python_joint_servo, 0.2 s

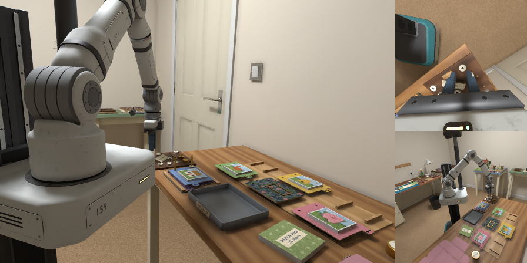R joints -100 44 103 0 32 85, -34 530 55, 0 0 -100, -26 97 0, 26. Torso joints 542. Base. Camera 477 -403 363, -31 93 -22, 94 32 4
arm.servo_j([-1.747, 0.776, 1.798, -0.002, 0.565, 1.488])
arm.gripper.move(0.026)
torso.move(0.542)
base.move(0.000, 0.000, 0.000)

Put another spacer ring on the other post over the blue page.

arm.servo_j([-1.760, 0.800, 1.786, -0.002, 0.554, 1.502])
